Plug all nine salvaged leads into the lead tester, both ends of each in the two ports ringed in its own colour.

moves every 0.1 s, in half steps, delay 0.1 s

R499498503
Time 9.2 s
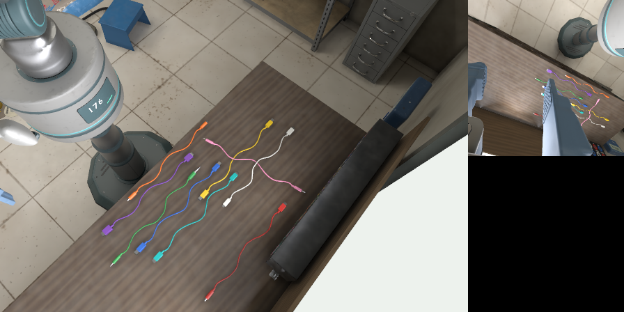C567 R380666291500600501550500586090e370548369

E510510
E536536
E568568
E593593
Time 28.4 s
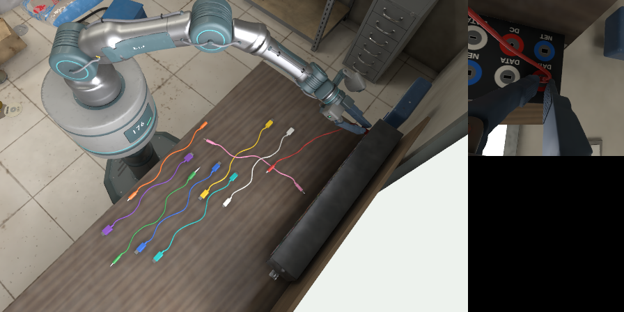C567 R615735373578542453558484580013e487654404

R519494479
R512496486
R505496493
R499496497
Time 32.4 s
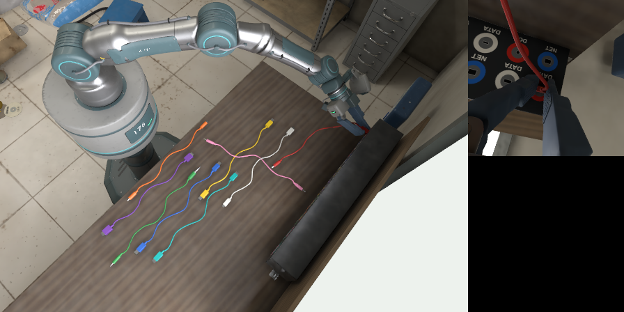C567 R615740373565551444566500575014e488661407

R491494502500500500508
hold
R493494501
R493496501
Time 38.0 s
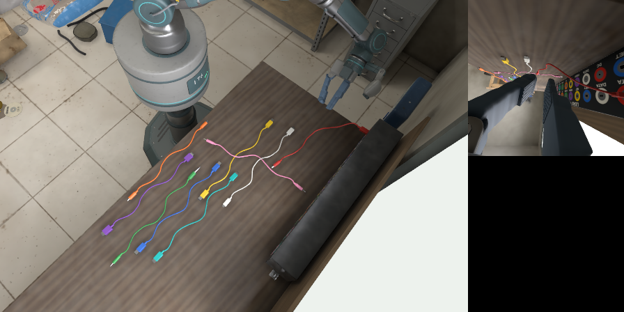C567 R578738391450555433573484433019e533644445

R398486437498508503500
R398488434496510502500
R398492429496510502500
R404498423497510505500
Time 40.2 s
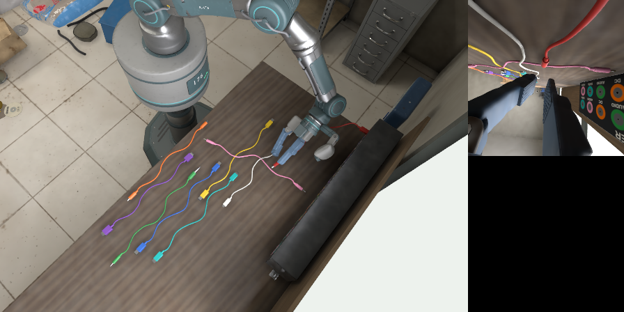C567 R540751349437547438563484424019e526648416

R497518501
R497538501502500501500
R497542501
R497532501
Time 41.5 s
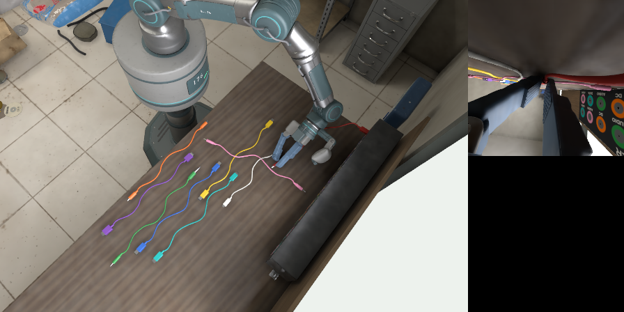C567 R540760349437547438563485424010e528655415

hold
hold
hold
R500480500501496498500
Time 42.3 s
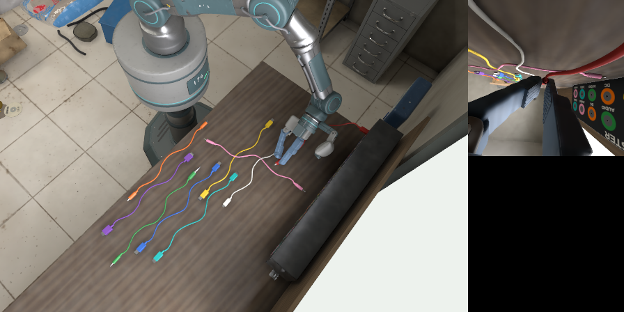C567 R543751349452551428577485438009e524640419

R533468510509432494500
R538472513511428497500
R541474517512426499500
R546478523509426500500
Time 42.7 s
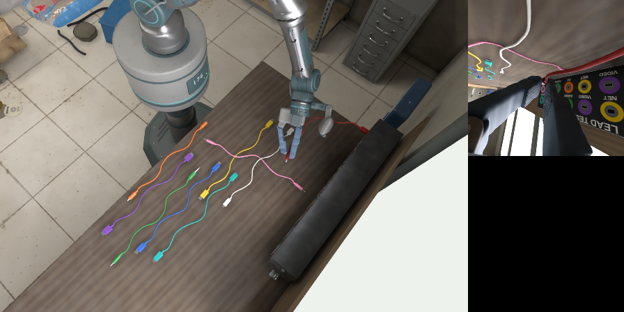C567 R551745352495557418598486484009e515623423

R557482528504426501500
R573486536500426500500
R583492543494428498500
R591498549490432495500
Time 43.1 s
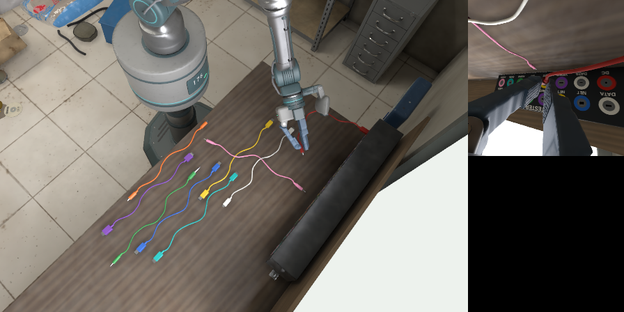C567 R566743359537558428592487537009e510617423

R595504553487438493500
R595506549486446491500
R592508540487452490500
R579514519492464490500
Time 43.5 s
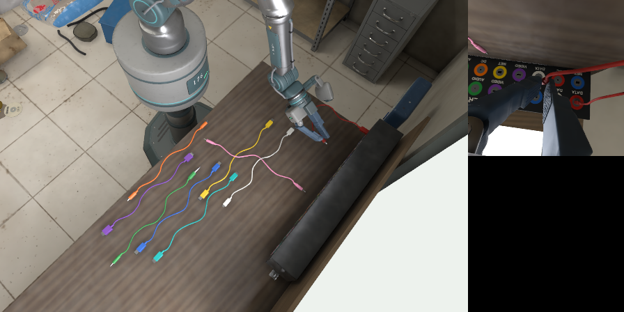C567 R585745370566550444569489572009e514623421

R565518494496478492500
R552520475498488496500
R543520466
R534512469
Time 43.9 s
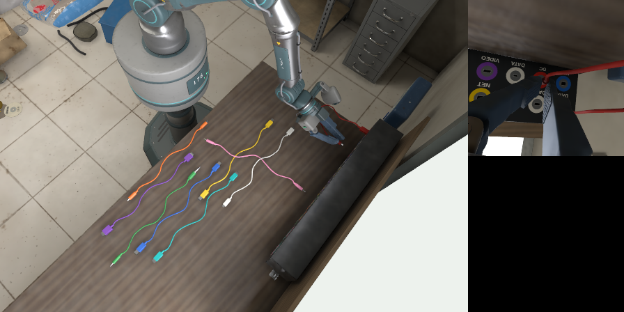C567 R597750366573547451560488579009e517631416

R527504478
R512498489
R503496497
hold
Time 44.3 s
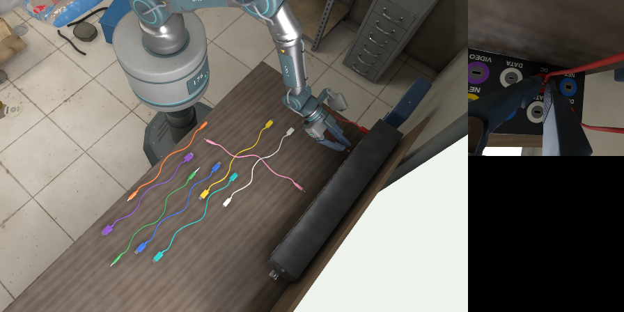C567 R601751363573547451560488579009e518634415

hold
R501496498
R505496497500498500500
R507496495
R505496494
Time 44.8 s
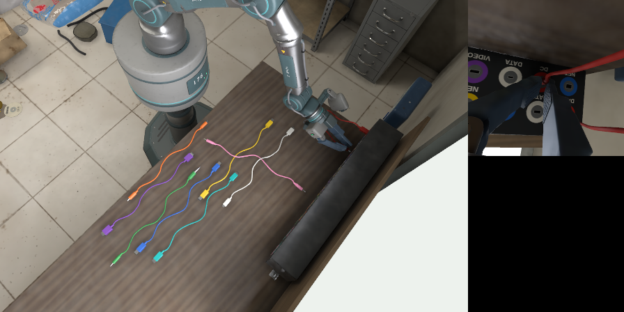C567 R602751363574547452560488579009e518634415

R508496491
R509496489
R507496492
R505496494
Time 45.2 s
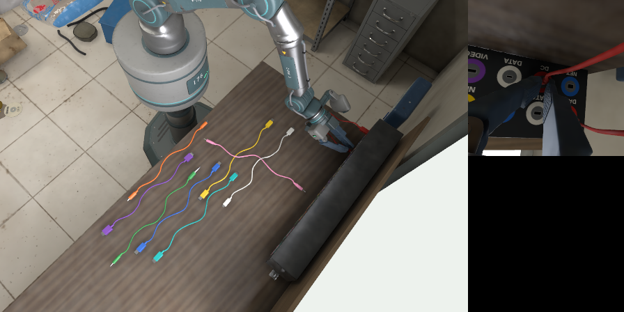C567 R603751362574548452560488579009e518635414

hold
hold
R505496494498500499509
hold
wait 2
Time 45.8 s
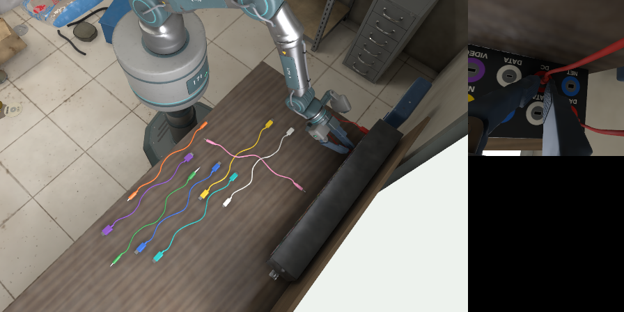C567 R604751361574547452560488579019e518635414

hold
hold
R495500506496504505500
R491510513487512515500
R491516516485514516500
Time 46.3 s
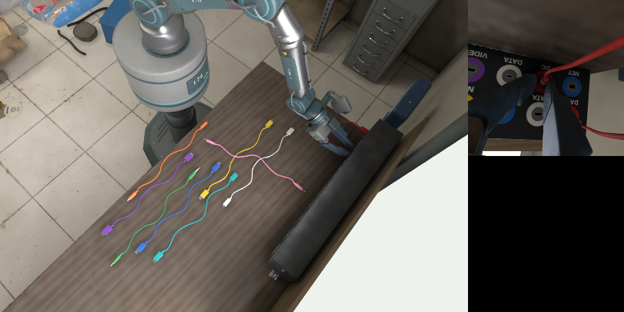C567 R604751361573548450561490579019e519635415

R493516510493508510500
R494510500
R495504497500500500500
R496500498
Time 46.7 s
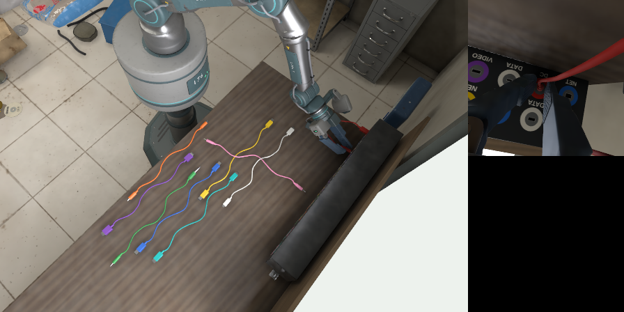C567 R603754362565550443566500575019e522637418

hold
hold
R498496501500500500481
hold
hold
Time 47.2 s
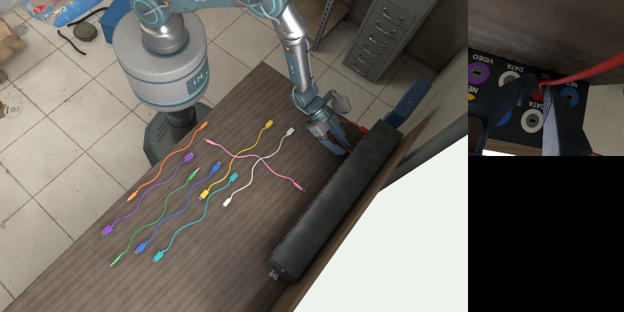C567 R603754362566550443566500575014e522637418

hold
R497498500501500502500
R502496496508500509500
R508496491514500517500
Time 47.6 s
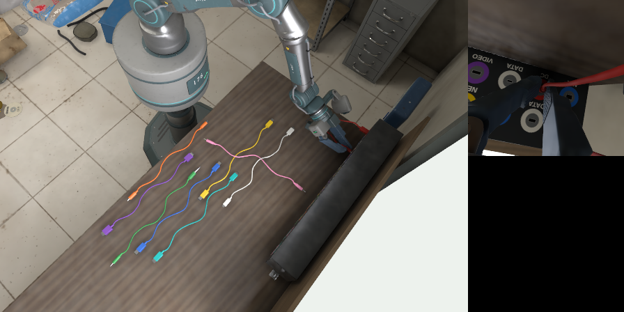C567 R603755362565551444565500576010e521636418

R512494487513500515500
R518496481507500508500
R523496480500500500500
R526496478496500495500
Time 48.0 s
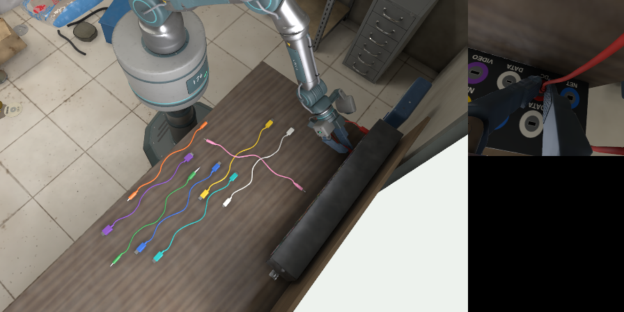C567 R603755362559561448566500575010e520634418

R529494475495500494500
R530494474495500494500
R530494474493498492500
R529494475495498491500
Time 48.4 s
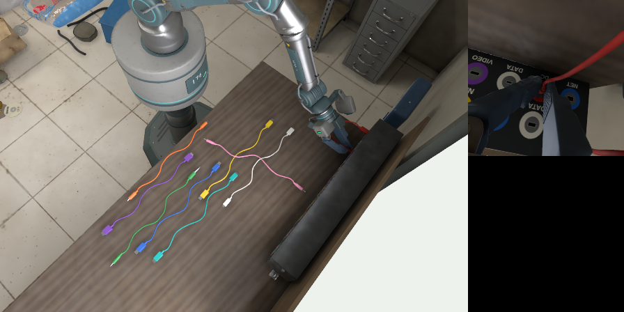C567 R603755362560559447566501575010e521636418

R520494483
R511494491
R505494496
R500494500497500497500
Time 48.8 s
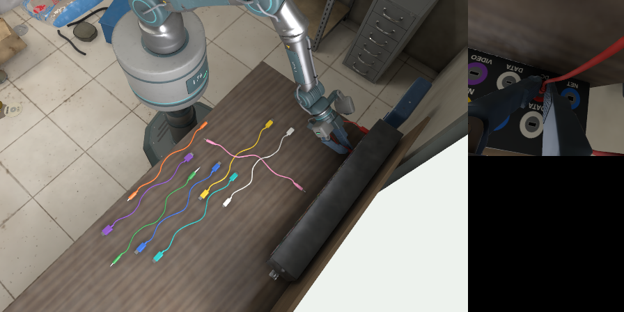C567 R603755361562557446566500576010e521635418

hold
hold
hold
R500494500499500498510
R500494500499500498509
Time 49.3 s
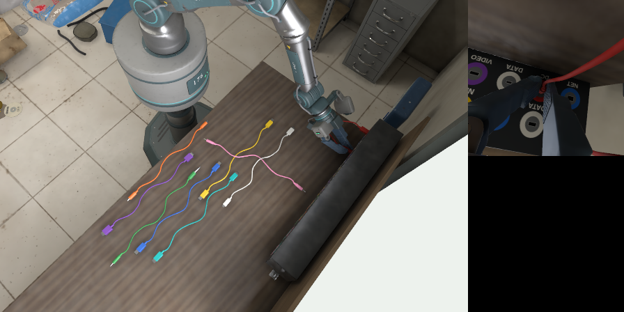C567 R603755361562557446566500576010e521635418

hold
hold
hold
R497496503495500494500
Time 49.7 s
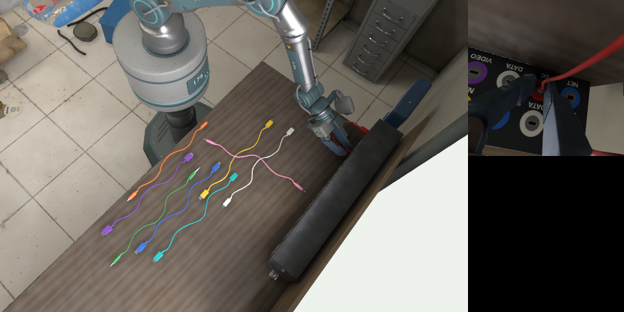C567 R604754361563556446566500576019e521635418

R497498503490500488500
R497500503492500491500
hold
R497496500
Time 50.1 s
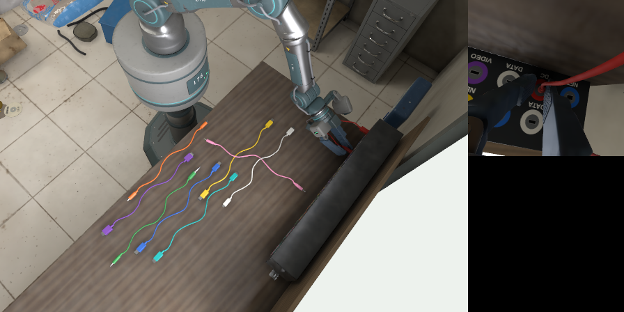C567 R603755362566550443565500576019e522637418

R497496500500500500481
hold
hold
hold
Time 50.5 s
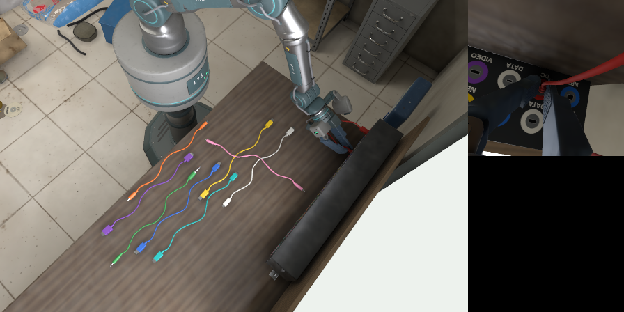C567 R603754362566550443565500576010e522637418

R497498500
hold
hold
R499498498507502508500
R502496496513502515500
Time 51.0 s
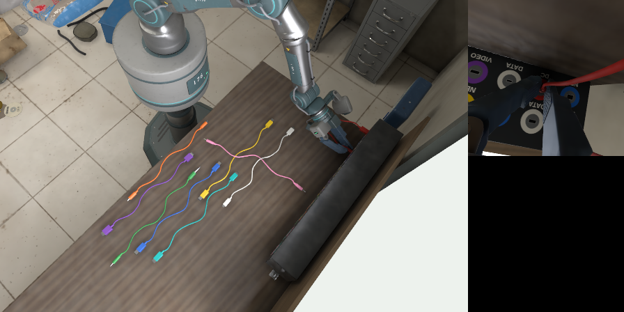C567 R603754362565550444565500576010e521636418

R509496492512500514500
R515494487505500506500
R521496482
R526496478497500497500
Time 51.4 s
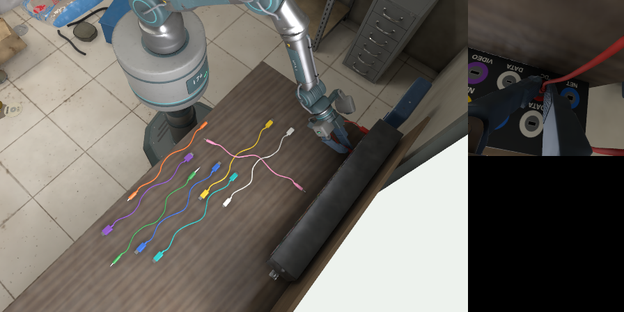C567 R603754362560560447566500575010e520635418

R529494475496498495500
R530494474495498494500
R530494474495500491500
R529494475495500491500
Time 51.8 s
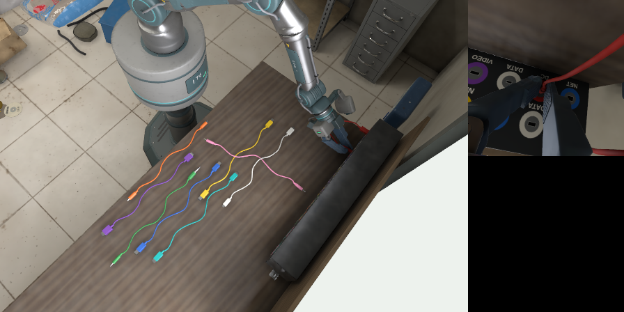C567 R603755362561559447566500575010e521636418

R521494482
R512494489
R506494495
R502494499
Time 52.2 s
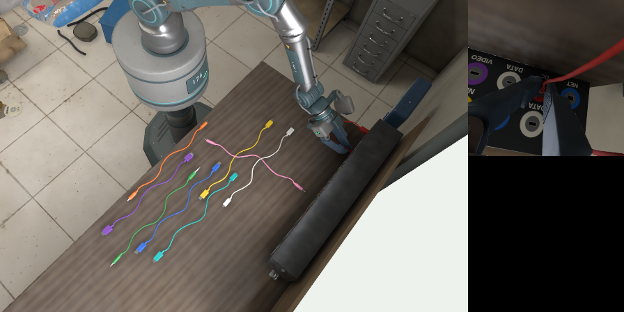C567 R603755362562557446566500575010e521636418

R500494500
hold
hold
R502494499499500498510
R500494500499500498509
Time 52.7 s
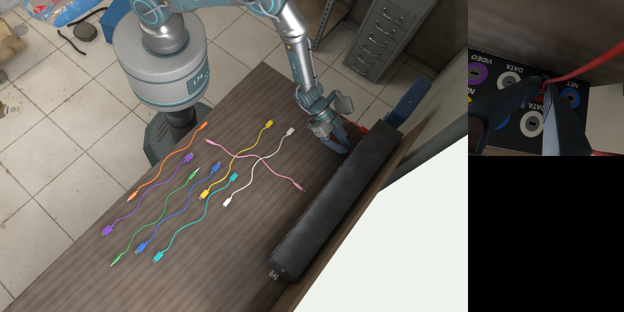C567 R603755362563556446566500576010e521635418

hold
hold
R491492508
R479486521
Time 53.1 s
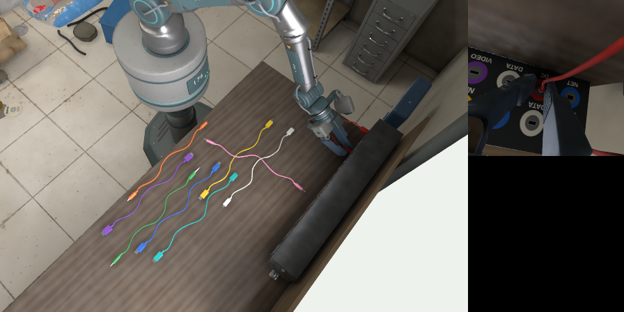C567 R603754362563555446566500576019e521635418

R464480534
R452478545
R443476550
R435476557
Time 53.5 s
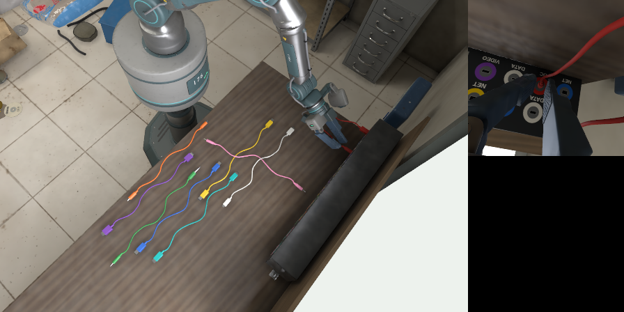C567 R595751370563555446565500576019e518627423

R432476559500500500504
R429478559
R431476558
R430472556500498500500
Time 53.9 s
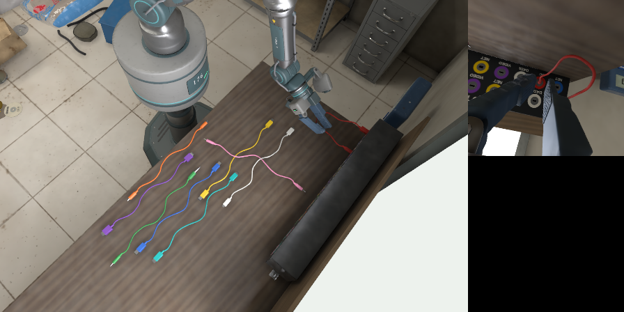C567 R581746382563555446565500576022e513618429

R432456538496484493500
R441432511493462482500
R450424489495446478500
R459432482500440478500
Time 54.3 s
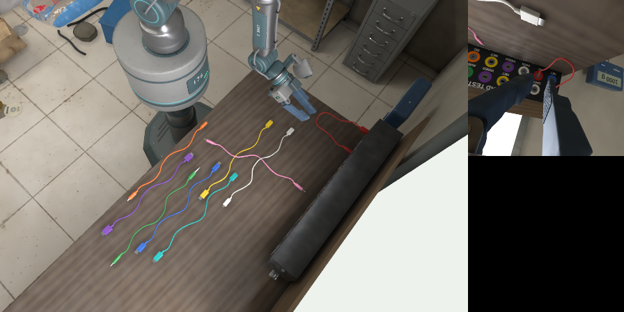C567 R568735388576548457550498586023e501609422

R465444484500440479500
R470464488502438486500
R474492493506434493500
R474514496506430500500
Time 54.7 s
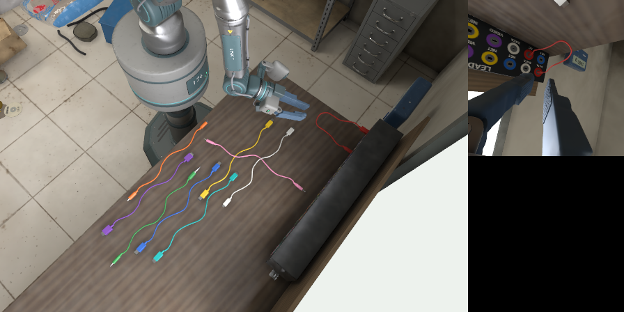C567 R561725386592538496508492599023e485609403

R475538497504426509500
R476560499502420518500
R476574499498422520500
R476574500495430517500
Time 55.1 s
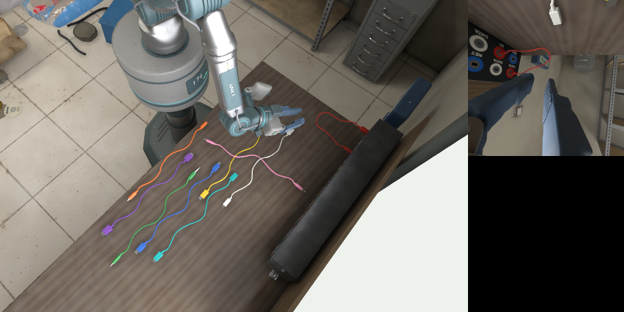C567 R556735385577544546455487588023e485623389

R480562502493448515500
R488548503496470509500
R494530503498486504500
hold
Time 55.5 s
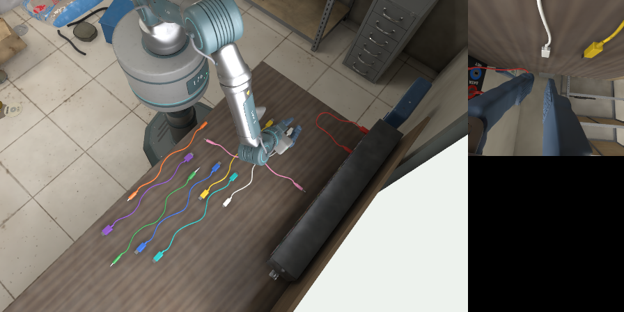C567 R553748385554551567429484569023e490634384

hold
hold
hold
R503516507499498502500
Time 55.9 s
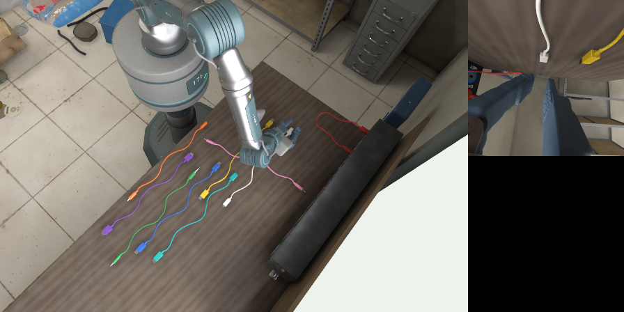C567 R553748385553551567429484568023e490635384

R506532509499494502500
R506542509500494500500
R503542507498496499500
R501536506498498499500
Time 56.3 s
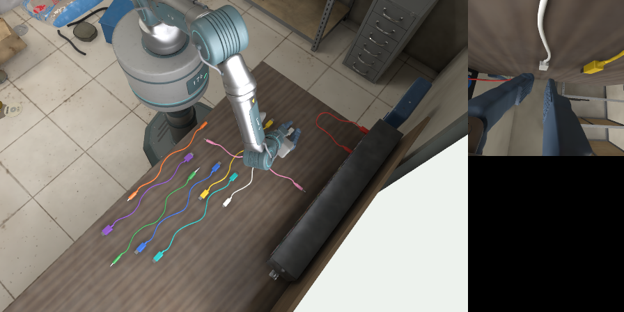C567 R554756386551552569426484566023e493642382

R499526504
R501512503
R498506503499500502478
hold
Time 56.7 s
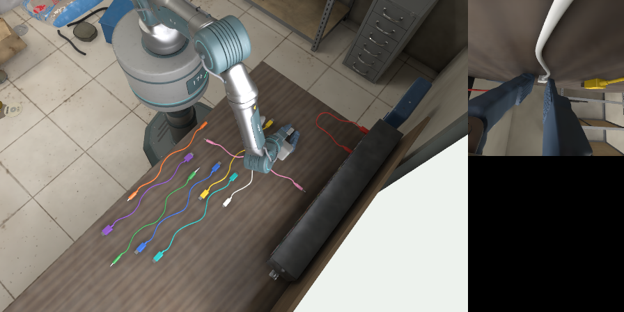C567 R554760386551552569426485565022e494644381

hold
hold
hold
hold
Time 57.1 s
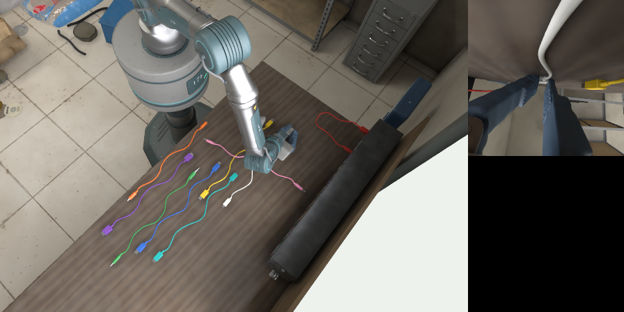C567 R554760386550552569426485565014e494645381

hold
hold
R500482507500502500500
R505462513500510500500
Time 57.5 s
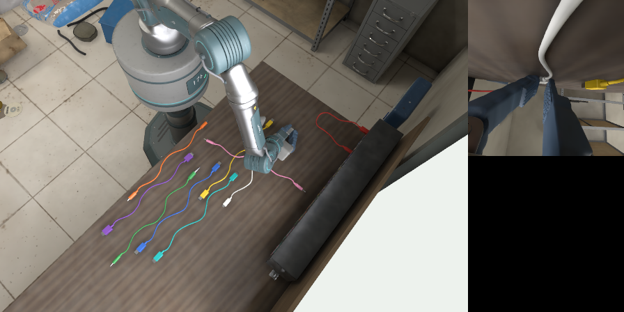C567 R554759386551551569426484566013e494644381

R524452529501532498500
R541460543501554498500
R547474548502566496500
R545486548502566494500
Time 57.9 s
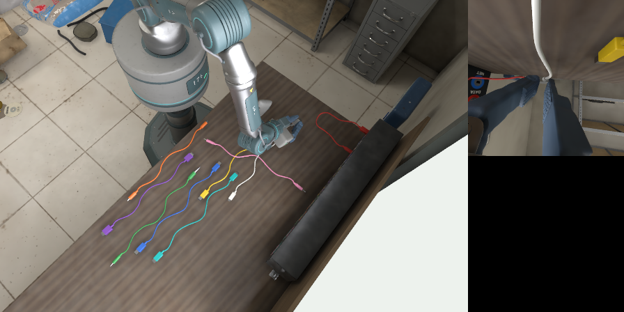C567 R562751394572550548453485587013e494630390

R544474530501562496500
R546440500498550498500
R546410476500538498500
R544398465500530498500
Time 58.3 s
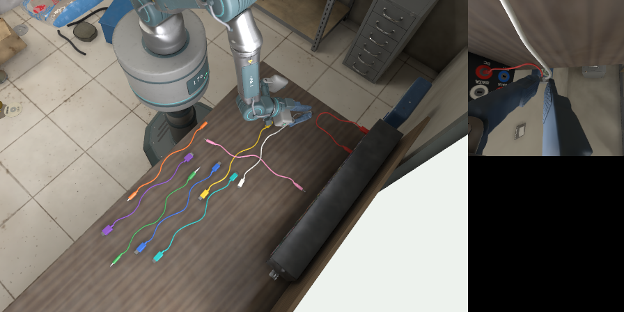C567 R572741395585549518488485598013e496618403

R543398460500528498500
R544400455500530500500
R548416451500538500500
R550448445499552498500
